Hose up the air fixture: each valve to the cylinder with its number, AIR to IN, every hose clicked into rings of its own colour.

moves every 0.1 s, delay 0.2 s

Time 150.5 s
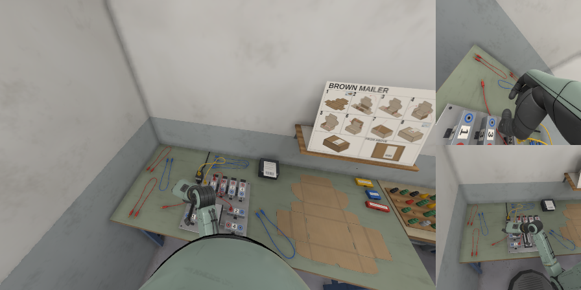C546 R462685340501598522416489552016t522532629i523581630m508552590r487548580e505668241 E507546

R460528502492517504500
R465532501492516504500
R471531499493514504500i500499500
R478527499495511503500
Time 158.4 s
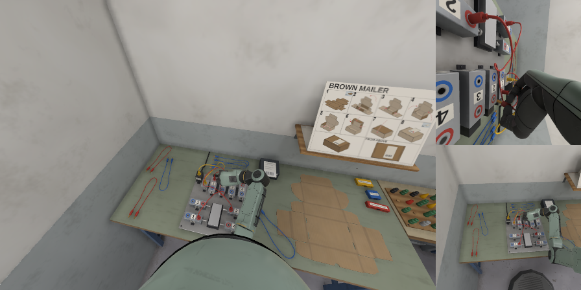C546 R511699381479565573404500472000t523541629i525566631m508554577r487551569e517663273 E507546

R499506500
R500505499
R500504500
R499503501
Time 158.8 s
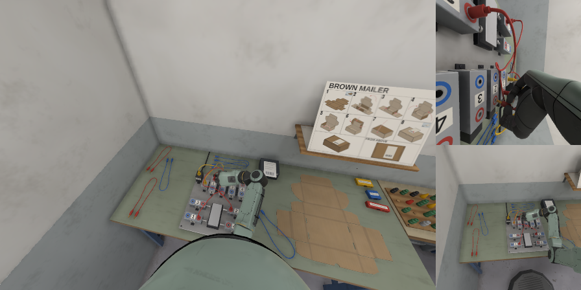C546 R509701382478566572404498472000t523541629i525566631m508554577r487551569e516663273 E507546

R499502501
R500502499
R501501497
R502501494t500505499i500495498m500499501
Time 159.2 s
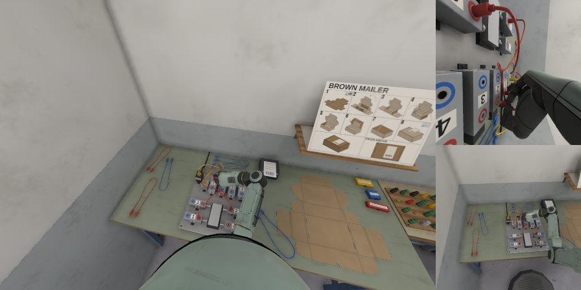C546 R509703382478565572404498472000t523541628i525566631m508554577r487551569e516663274 E507546

R502502493t500506498i500494497m500499500r500500499
R502502493i501493497m500500499r500501499
R502501494t502507497i502492496
R502500495t502508496i502491495m500501499r500501499
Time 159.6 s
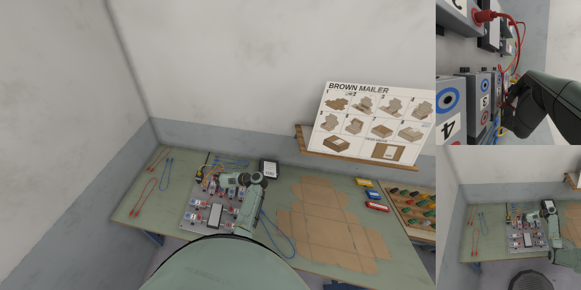C546 R509703380478565572404498472000t521541629i525566632m508553578r487551569e516664272 E507546

Rt502509496
Rt501508497m500500499
Rt501505498i501494497
Rr500499500
